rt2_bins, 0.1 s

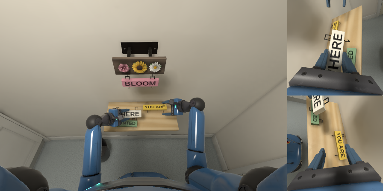R 523 -137 993, 35 59 -73, 90 0 43, 64. L 480 106 992, 53 -59 -61, -76 -2 -65, 44. Base. Head 0 53. Camera 104 0 1679, 61 0 -79, 0 -100 0

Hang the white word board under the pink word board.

0 138 128 120 129 141 129 81 125 123 136 128 114 128 162 128 128 128 128 128
